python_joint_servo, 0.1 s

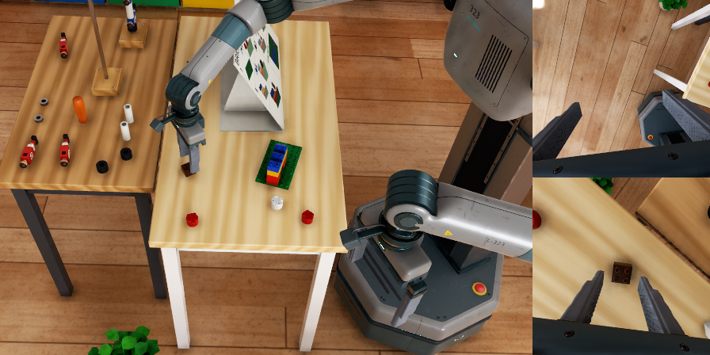R joints 71 32 -89 59 -100 73 25, 732 -310 47, 0 0 -100, 7 -100 0, 55. L joints 106 52 -95 91 100 -98 39, 635 370 403, 0 0 -100, 0 -100 0, 128. Torso joints 760. Base. Camera 1077 725 1365, -31 -53 -79, -89 44 5
right.servo_j([1.232, 0.553, -1.555, 1.032, -1.739, 1.281, 0.434])
right.gripper.move(0.055)
left.servo_j([1.853, 0.901, -1.654, 1.582, 1.746, -1.705, 0.685])
left.gripper.move(0.128)
torso.move(0.760)
base.move(0.000, 0.000, 0.000)

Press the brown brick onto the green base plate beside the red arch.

right.servo_j([1.231, 0.555, -1.556, 1.036, -1.744, 1.276, 0.438])
left.servo_j([1.853, 0.901, -1.654, 1.581, 1.746, -1.705, 0.685])
